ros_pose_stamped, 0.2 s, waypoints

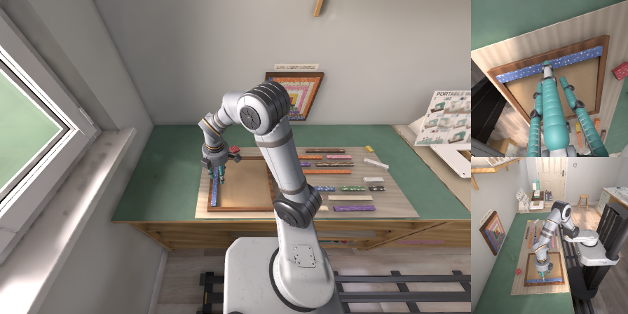R 441 245 864, -1 0 -100, 89 46 -1, 48. Base. Head 0 50. Camera 17 169 1519, 64 0 -77, 0 -100 0
pose: {position: {x: 0.4411, y: 0.2453, z: 0.8640}, orientation: {x: -0.520, y: -0.854, z: 0.001, w: 0.004}}
gripper: {position: 0.0483}
base: {forward: 0.0000, left: 0.0000, turn_left: 0.000}
head: {pan: 0.001, tilt: 0.881}

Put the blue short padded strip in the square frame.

pose: {position: {x: 0.4359, y: 0.2007, z: 0.8664}, orientation: {x: -0.592, y: -0.806, z: 0.001, w: 0.004}}
base: {forward: 0.0000, left: 0.0001, turn_left: 0.000}
